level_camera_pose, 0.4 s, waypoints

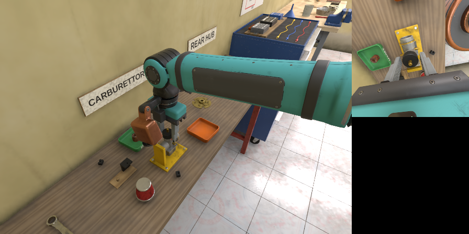R -31 445 454, 0 100 0, 79 0 -61, 45. Camera 563, -1 64 77, 100 1 0
R492611363500600500579500439045

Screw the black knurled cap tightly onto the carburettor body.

R492611363500600500594500465045
